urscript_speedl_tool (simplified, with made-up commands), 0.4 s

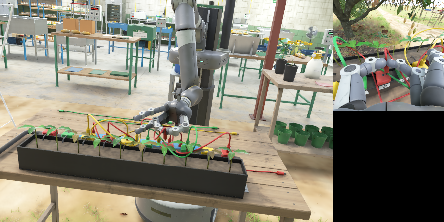R 25 419 939, -40 28 -87, -91 0 41, 0, tips 0 -18 158, 30 106 170, 0 4 161, -30 106 170. Base. Camera 572, 3 34 94, 100 -9 0

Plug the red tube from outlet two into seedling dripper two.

speedl(in_tool([-0.014, -0.024, 0.007, 0.00, 0.00, 0.00]), a=5)
rq_move(255)
set_thumb([0.000, 0.000, 0.000])
set_index([0.000, 0.000, 0.000])
set_middle([0.000, 0.000, 0.000])
set_ring([0.000, 0.000, 0.000])
set_base([0.000, 0.000, 0.000])
